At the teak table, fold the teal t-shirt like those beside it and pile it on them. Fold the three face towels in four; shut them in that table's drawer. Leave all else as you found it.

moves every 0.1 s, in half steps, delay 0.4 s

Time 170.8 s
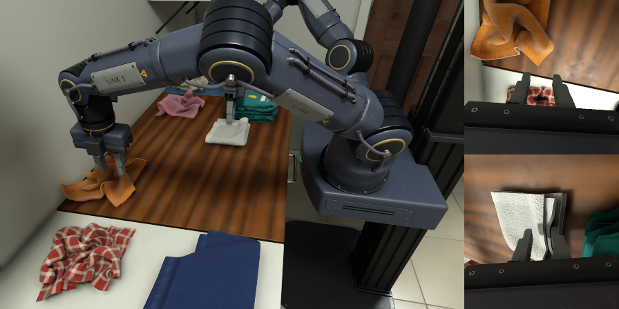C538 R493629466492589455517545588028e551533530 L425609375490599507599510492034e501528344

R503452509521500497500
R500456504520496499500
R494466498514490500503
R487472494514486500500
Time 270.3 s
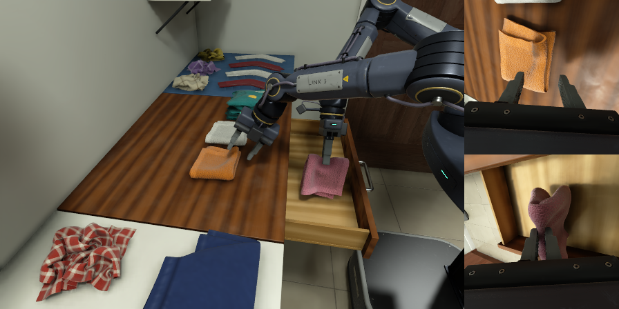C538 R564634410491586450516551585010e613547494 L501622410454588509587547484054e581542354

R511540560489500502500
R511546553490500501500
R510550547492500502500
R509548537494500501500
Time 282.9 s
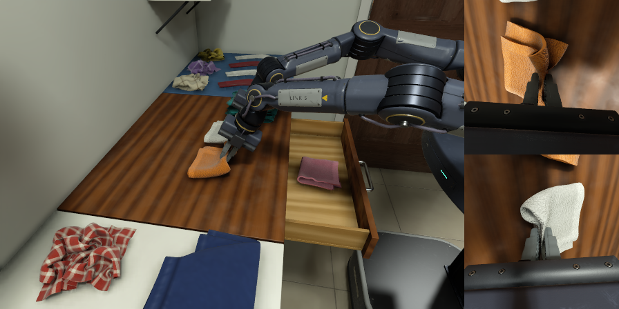C538 R498628454454588508413453516009e598563474 L489628413454588508587547484008e577555363

L503498499
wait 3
R503478499 L501476498
R503456499 L501456498
R504444498 L504446498
R506444499500502500500 L507444497500498500500
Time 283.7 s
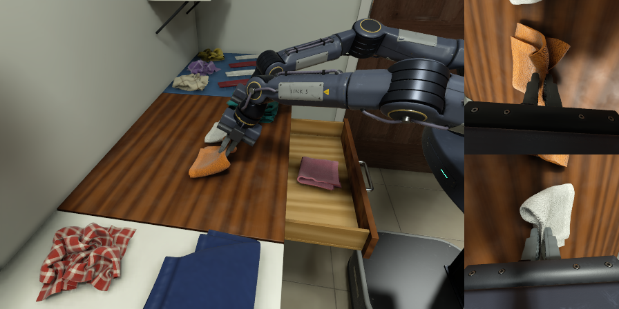C538 R497625454454588508413453516009e599562474 L489625413454588508587547484008e578554363

R513440499500508500500 L514438493501494498500
R523434498498512499500 L525436487503488499500e511460483
R534440496498514499500 L534446484503484499500e511460479
R540452497497516498500 L539460480502482497500
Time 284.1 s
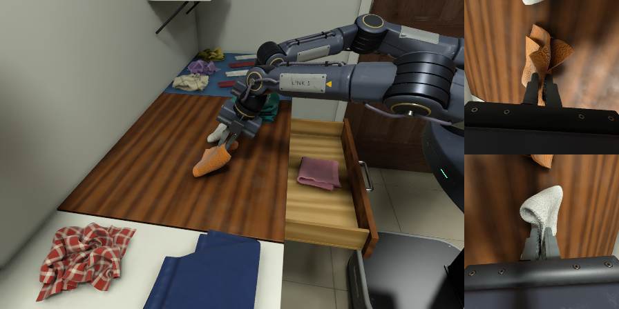C538 R497617454454588508413453516009e599558474 L489617413454588508587547484008e579550362

R543464499497522498500 L540474478500478496500
R547472501497526498500 L541484474499474497500
R550476504497528498500e516474515 L543488473501470498500
R555478507497530498500 L546488470501470498500
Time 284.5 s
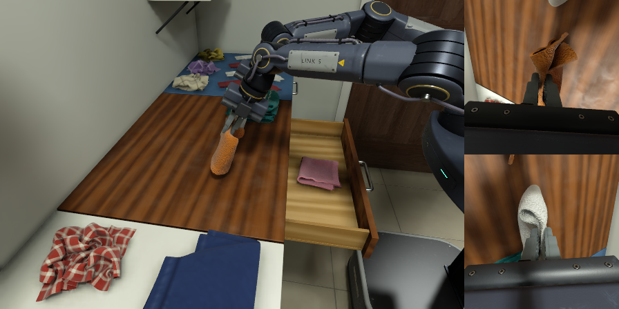C538 R502604453455589511414454523009e602549474 L494604410454589506588546491008e582541358

R557482511497530498500 L547490471499470497500
R559484512497530498500 L548494467499470497500
R558488514495530497500 L548496469499470497500
R558490514496530495500 L547498471499470497500
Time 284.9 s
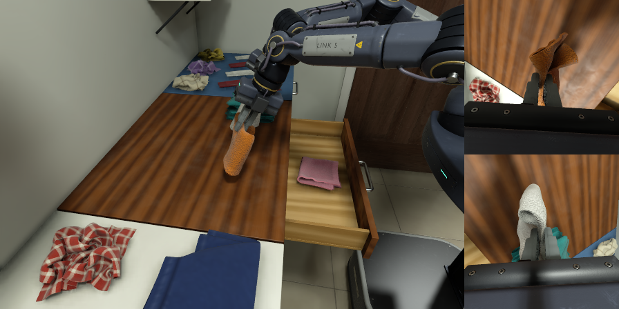C538 R512597454459590517419456540009e606541478 L502600405456590498589544508008e586532355

R559490519498530496500 L547498471499468497500
R560490522497532498500 L548498469498468499500
R560492525497532498500e525482521 L550500470498468499500
R561492527497532498500 L550500470500468500500
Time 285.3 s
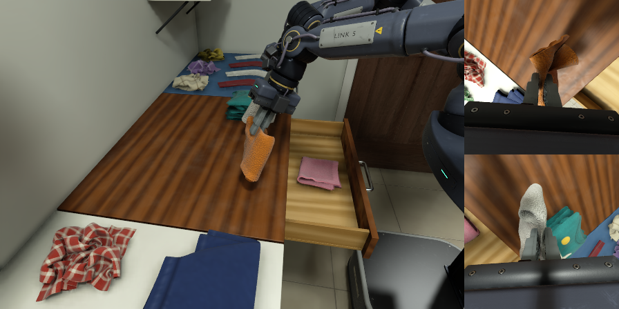C538 R524594456465591523430458558009e612534482 L512599398459590488586543528008e591524353

R559494531497532498500 L547502471500468500500
R559494531498532496500 L546502473498470499500e509492494
R557496530498530496500 L546502473499470497500
R553498529497530498500 L545502474499470497500
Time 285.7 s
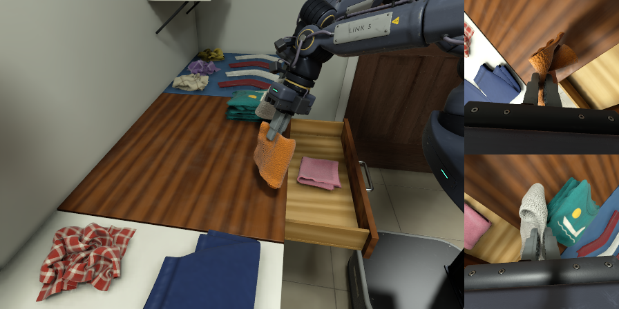C538 R537593461473592528444461573009e619528486 L523599392464591478577543547008e595519352

R553498529498530499500 L546504477497470501500
R549500527499528497500 L543506478499470502500
R548504526499528497500 L541508477499472502500
R546508525501528498500 L541510477497472501500
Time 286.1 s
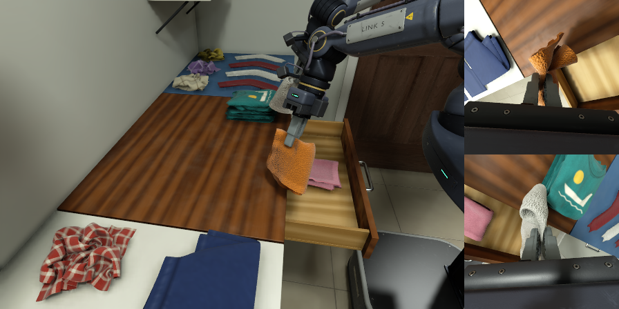C538 R549592468482593532462463585009e626523490 L533600386470591470565542563008e598515350

R543510525501526498500e514498511 L539514480497474501500
R541512524499526497500 L538516482497474501500
R540514523501526498500 L535518482497474501500
R537516519501524498500 L531522485499476502500
